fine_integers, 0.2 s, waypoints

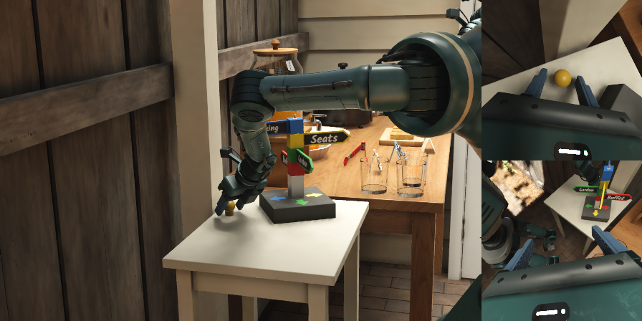R 341 -191 341, -1 79 -61, 100 2 0, 110. L 636 255 21, 65 2 -76, 5 -100 1, 55. Base. Camera -693 1108 529, 81 -54 -24, -56 -82 -3
34124,-19098,34147,-16619,-16901,-8145,11000,63566,25461,2125,-29429,-738,-10842,5534,0,0,0

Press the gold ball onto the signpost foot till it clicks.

34121,-19106,34168,-16613,-16896,-8142,11000,63625,25462,2103,-29422,-755,-10849,5534,-16,-9,0
